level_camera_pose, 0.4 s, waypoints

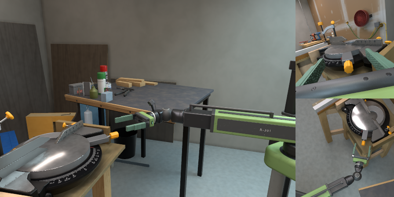R -116 382 942, -84 0 -54, -54 0 84, 110. Camera 1300, 0 26 97, 100 -1 0
R471596486416500446446500584110

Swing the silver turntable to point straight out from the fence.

R471600485
